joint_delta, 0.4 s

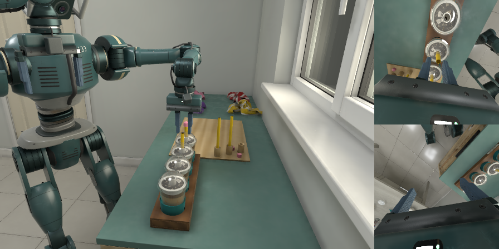R joints 123 38 -90 112 -58 99 -103, 350 -121 392, 0 0 -100, 0 100 0, 110. L joints 94 51 -94 105 -87 88 0, 452 230 202, -1 0 -100, -80 -60 1, 28. Torso joints 411. Base. Camera 1018 -344 530, -65 67 -36, 72 70 1

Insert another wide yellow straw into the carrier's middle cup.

R500501500500500500500500 L517601520476510539378504 B500500500
